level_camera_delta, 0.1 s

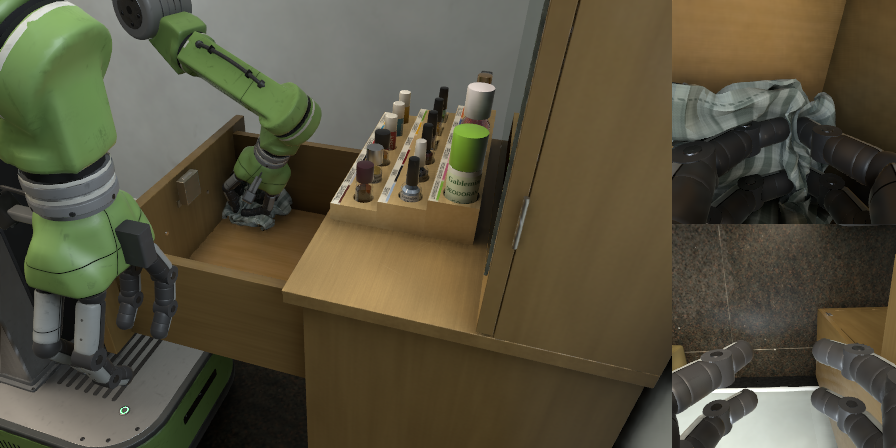R -184 354 321, 0 100 0, 30 0 95, 37, tips 19 -27 147, 18 27 147, -18 26 147, -18 -27 146. L -163 544 839, -38 86 33, -88 -45 16, 0, tips 18 12 147, 18 -4 144, -18 0 140, -18 14 147. Base. Camera 564, 1 57 82, 100 -1 0

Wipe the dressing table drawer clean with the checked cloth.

R501500501500500500501t500500500i500500500m500500500r500500500 L489510485499499502500t501466479i500537471m500529480r500456468 B500500500
